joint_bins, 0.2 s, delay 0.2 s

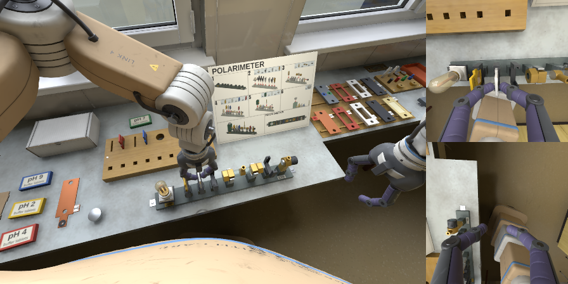R joints 117 55 -120 136 -74 5 -31, 277 -330 212, -1 0 -100, -95 -32 1, 35, tips 0 -26 146, 0 25 147. L joints 100 -2 -114 105 -64 3 -56, 304 64 143, 0 0 -100, 32 -95 0, 8, tips 0 12 145, 0 -12 146. Torso joints 586. Base. Head 5 56. Camera 88 4 644, 56 5 -83, 9 -100 0

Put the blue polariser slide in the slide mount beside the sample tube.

127 128 128 128 128 128 128 70 128 128 128 128 128 128 136 146 122 129 131 135 111 26 128 129 129 128 128 128 129 128 128 128 128 128
